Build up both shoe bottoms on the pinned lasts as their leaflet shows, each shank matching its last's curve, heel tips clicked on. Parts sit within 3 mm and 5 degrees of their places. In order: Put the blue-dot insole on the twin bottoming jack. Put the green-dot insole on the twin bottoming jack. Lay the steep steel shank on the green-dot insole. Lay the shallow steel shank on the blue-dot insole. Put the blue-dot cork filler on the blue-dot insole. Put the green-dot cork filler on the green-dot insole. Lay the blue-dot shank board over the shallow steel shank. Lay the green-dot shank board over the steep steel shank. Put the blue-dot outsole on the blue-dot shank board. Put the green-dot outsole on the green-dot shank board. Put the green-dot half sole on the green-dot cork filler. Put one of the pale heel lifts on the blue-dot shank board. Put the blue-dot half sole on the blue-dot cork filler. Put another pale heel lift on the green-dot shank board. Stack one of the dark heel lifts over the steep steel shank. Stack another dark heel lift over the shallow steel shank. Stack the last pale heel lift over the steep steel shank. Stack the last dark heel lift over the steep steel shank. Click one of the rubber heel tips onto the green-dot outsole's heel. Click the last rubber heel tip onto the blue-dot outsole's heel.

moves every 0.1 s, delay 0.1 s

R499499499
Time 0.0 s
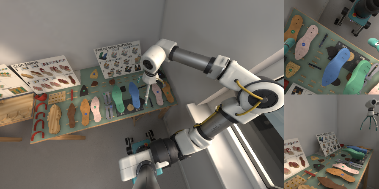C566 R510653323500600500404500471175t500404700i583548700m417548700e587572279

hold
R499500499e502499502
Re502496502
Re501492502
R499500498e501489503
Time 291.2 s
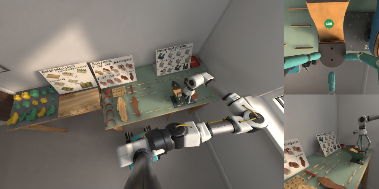C566 R594731336502599489595495470053t500466699i529523699m476514698e636637270

R500511499
R501512499
hold
hold
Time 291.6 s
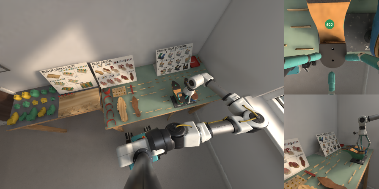C566 R594731337502599490595495470052t500467698i529524698m476514698e637636270

R501507499
R501502499
R501499499
R500497499
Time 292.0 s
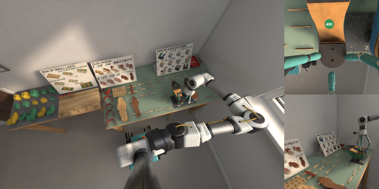C566 R595731336502599489595495470053t500465699i529522699m476514698e637636269

R499495499
R499494499
R499493499
R499492499e501502497
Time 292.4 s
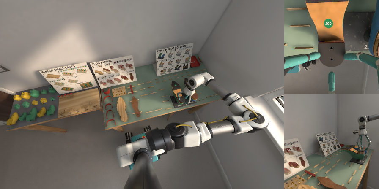C566 R594730336502599488595495470046t500469699i525516698m476514698e636636269

Rt500499501i503500501m496502502
R499496498t500497501
Rm497502501
hold
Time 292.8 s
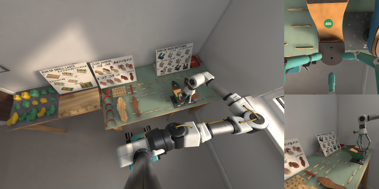C566 R594728335502599488595494470051t500468699i528516699m473516699e636637268

hold
Rt500496500i503502500m497502500
Rt500491500i508505500m492505500
Rt500489500i509506500m490505500
Rt500493500m493504500
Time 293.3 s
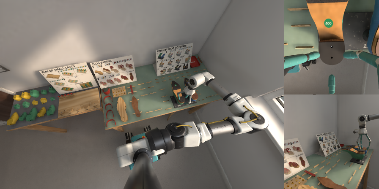C566 R594728335502599488595494470069t500459699i535520699m465520699e636637268

hold
hold
R499497499t500497500i503501500m497502500
R499489499t500491500i508504500m492504500
R502483500t500486500i512507500m488507500
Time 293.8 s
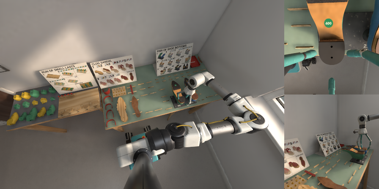C566 R594727335502599488595494470083t500452699i541524699m459524699e636637268

R512485504500499503500t500484500i514508500m486508500
R524492509500499508500t500484500i515508500m486508500
R540499516500497515500t500484500i515508500m486508500
R553501521500496522500t500485500i514508500m486508500
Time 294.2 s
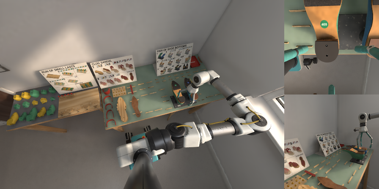C566 R601724338494599488596502472127t500429700i561535700m440535700e637635265

R562502524501495527500
R563503524501495528500i504503500
R560507523502495527500t500499500
R553514521502496522500
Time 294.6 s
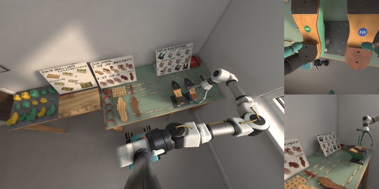C566 R620725347462592487591534477147t500420700i569540700m431540700e636639269

R538527516502497514500
R522539509
R509542503
R502536499
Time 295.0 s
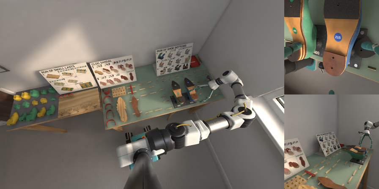C566 R629736351451586487586546480147t500420700i569540700m431540700e634647279

R500522498
hold
hold
hold
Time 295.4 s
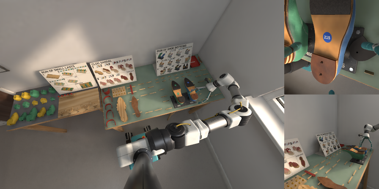C566 R630742351452587487587546480147t500420700i569540700m431540700e634649280

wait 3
R499498498
hold
hold
R491507502
R483515505
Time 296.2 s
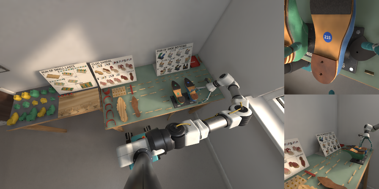C566 R630743352452587487587545480147t500420700i569540700m431540700e634649280

R477522506
R479522505501500500500
R486520503
R495517501
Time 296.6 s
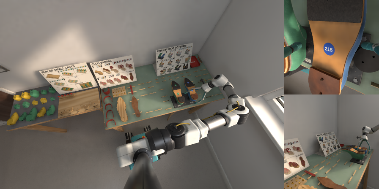C566 R623751354452587488587546481147t500420700i569540700m431540700e633651283

R502512498
R506505494
R506502485i502502500
R505500479i502503500
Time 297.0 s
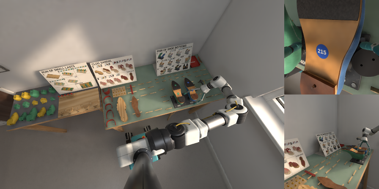C566 R624754353452587488587546481147t500420700i570537700m431540700e633651283

R503500474i500504500
R502499472i499505500
R502500473
R502498474i498505500e503494489
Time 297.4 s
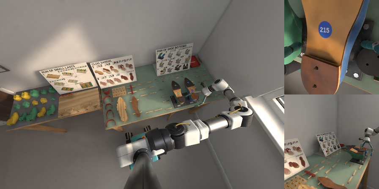C566 R626754345452587489587545481148t500420700i571539699m431540700e635646277

R502490481e502495490
R502479489i497505500e502497491
R505469491
R507466491i500499500
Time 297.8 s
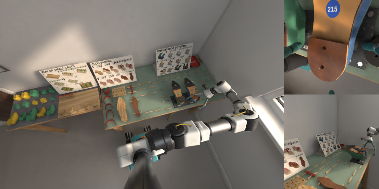C566 R627749340452587488587545481148t500420700i569544699m431540700e636643271

R506475491i501497500
R503486494i501497500
R500495498
hold
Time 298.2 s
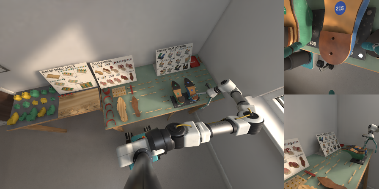C566 R629743338452587488587546481148t500420700i570541699m431540700e636640269

hold
R500486501t500505500i495497500m505497500
R503474504499501500500t500511500i490494500m509495500
R509469509498507496500t500512500i489494500m510494500
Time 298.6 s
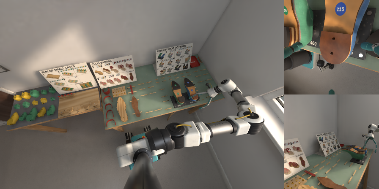C566 R629739339452587488587546480135t500426700i564537699m436537700e636640268

R513473514495514491500t500512500i489494500m510494500
R517481518493523485500t500512500i489494500m510494500
R517487520492529481500t500512500i489493500m510494500
R517492520493534479500t500512500i490493500m510494500
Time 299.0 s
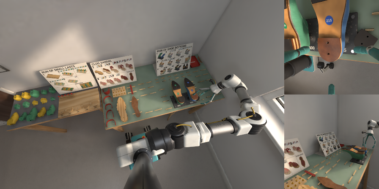C566 R635732345463592491585530457102t500443700i549529699m449529699e636637268

R517495520494535479500t500501500i498499500m502499500
R517503520496532482500t500506500i492496500m508496500
R517514520498526486500t500503500i498499500m502499500
R514531515499516492500t500504500i497498500m504498500
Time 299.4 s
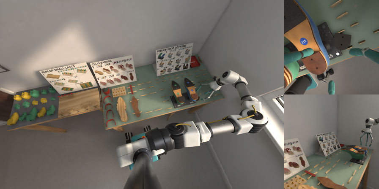C566 R643734353482598496566509426085t500451700i541524699m457525700e635636271

R509544510t500504500i494497500m506497500
R504547504t500501500i500499500m501499500
R501539501501500499500i502501500
R499522499
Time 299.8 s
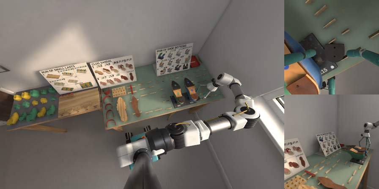C566 R646749355484599497562507422081t500453700i540523699m459523700e634642277

R499509497i501501500
hold
hold
R499498499
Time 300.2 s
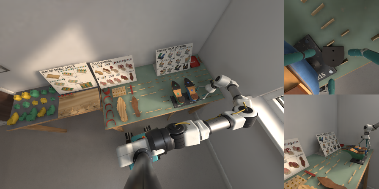C566 R646752355485599497562507422083t500452700i541524699m459524700e634643277

R499500499
R499510500499500500500
R499521500499500501500
R499526501
R499523500
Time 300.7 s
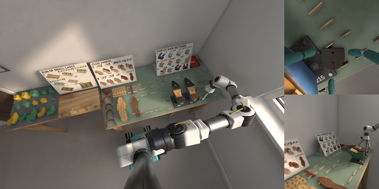C566 R646758356484599496562507422083t500452700i541524699m459524700e634646280

R499514499500500500500
hold
hold
Rt500503500i498499500m503499500
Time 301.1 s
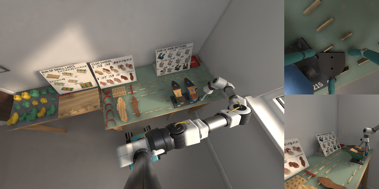C566 R646762356484599496562507422083t500452700i541524699m459524700e634648281

Rt500508500i493496500m507496500
Rt500512500i490494500m510494500
Rt500512500i490494500m510494500
Rt500501500i499499500m502499500
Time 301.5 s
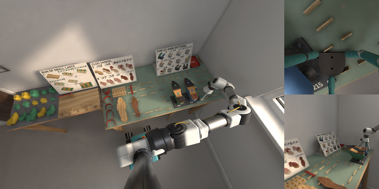C566 R646762356484599496562507422062t500464700i532519700m467519700e634648281

Rt500506499i492495499m509495499
Rt500507498i491495498m510494498
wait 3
R499498499
R499497499
R499494499
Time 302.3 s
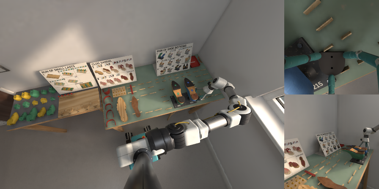C566 R646762356484599496562507422057t500467699i531518699m469518699e634648281

R499487499
R499478500
R499464500
R498462499
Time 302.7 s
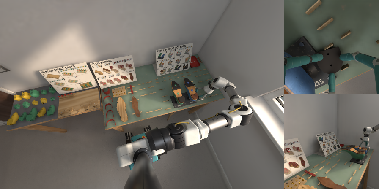C566 R646757356484599496562507422043t500472698i523513698m476514698e634645279

R499472498t500498502i503502502m497502502
hold
hold
hold
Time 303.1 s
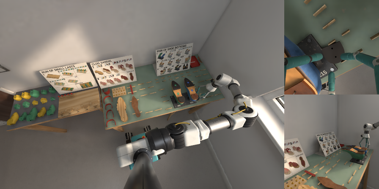C566 R646749356484599496562507422048t500470700i526515699m474515700e634643277

R507506497499508500500t500499500
R514512496497514500500t500494500i505503500m494503500
R514513496497513500500t500488500i510506500m490506500
Rt500486500i513507500m487508500
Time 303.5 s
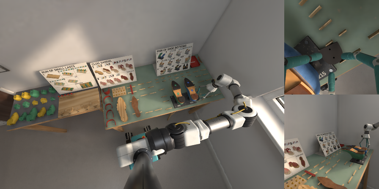C566 R649751355483598496553506416056t500465700i529517700m471517700e634645279

R502500498500502499500t500490500
hold
Ri502501500
R498500499
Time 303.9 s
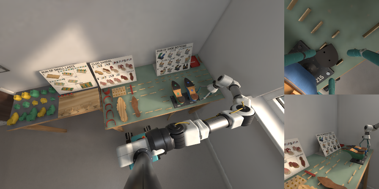C566 R650753355484599496550505414080t500453700i540523700m460523700e634645279

R498510499
R498521499
R499526499
R499524499
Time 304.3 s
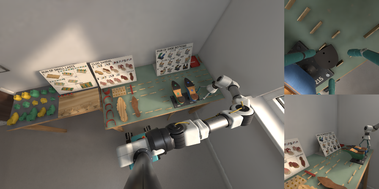C566 R650757355483599496551505414081t500453700i541523700m460523700e634647281

R500514498
hold
R499500499
Rt500503500i498499500m502498500
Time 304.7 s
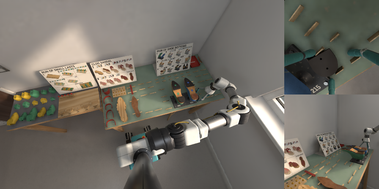C566 R650762355484599496551505414081t500453700i540523699m460523700e633649282

Rt500508500i493496500m507496500
Rt500512500i490494500m511494500
Rt500512500i490494500m511494500
R499498498t500502499i498499499m503498499
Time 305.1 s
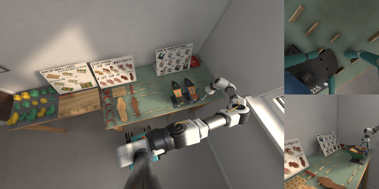C566 R650762355484599496551505414060t500463700i531518699m469519700e633649282

Rt500507498i493496498m508494498
hold
hold
R499500498500500500500
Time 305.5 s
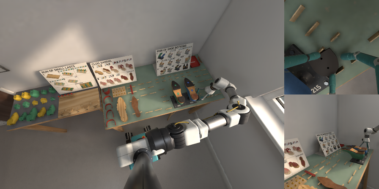C566 R650762355483599496551505414052t500466699i524514698m471519699e634649282

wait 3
R499499499
R499498499
R499497499
R499494499
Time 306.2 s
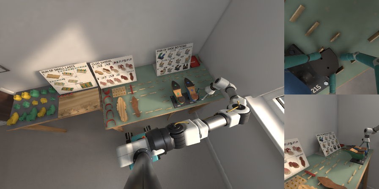C566 R650762355483598496551505414052t500466699i524514698m472519699e633649282

R499486499
R499476499
R499461498
R499447498
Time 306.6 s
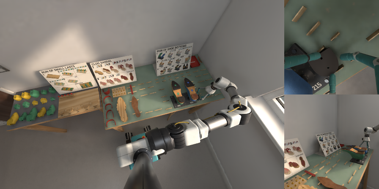C566 R650757355483599496551505414052t500466699i524514698m472519699e634646280

R499436498
R497432497
R488438494501497498500
R475450490502492495500e501477477
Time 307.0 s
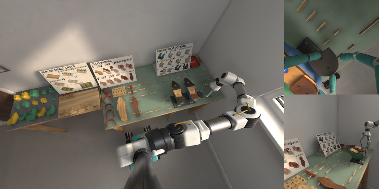C566 R650736355484599496551505414052t500466699i524514698m472519699e634637274

R459469484504485490500e501476472
R449487481505481487500e499476473
R456503483504484489500
R469512488502491494500
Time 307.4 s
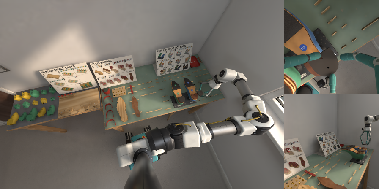C566 R637727350497600499565501424051t500466699i524514698m472519699e634627264

R485511494
hold
hold
hold
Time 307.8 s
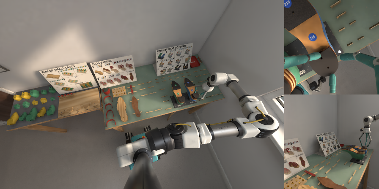C566 R632730348500600500569500427052t500465699i524514698m472519699e634626263

hold
R497499499501501496500
R494499498502502491500
R492499497503503488500
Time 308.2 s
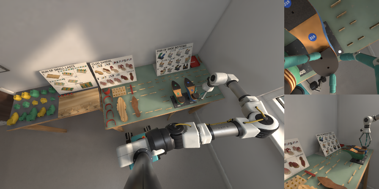C566 R632730348502600501568499427052t500465699i524514698m472519699e634626264

R492498497503503488500
R495498498502502492500
R497499499501501496500
R499503499
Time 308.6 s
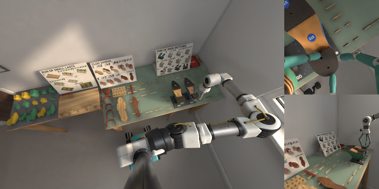C566 R631730348515599503566493425052t500465699i524514698m472519699e634623264

R499507499
R499506498
hold
hold
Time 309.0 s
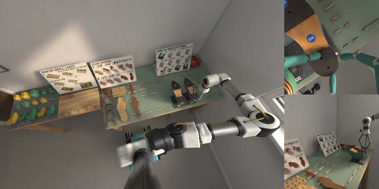C566 R631732348515599503565492425052t500465699i524514698m472519699e634624264

hold
hold
R499501499
R499504499
R499507499
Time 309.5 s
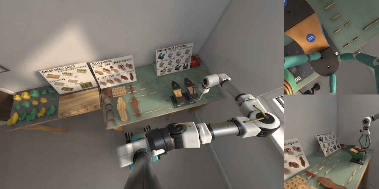C566 R631733348515599503565492425052t500465699i524514698m472519699e634624265

R499509499
R499511499
R500512499
hold
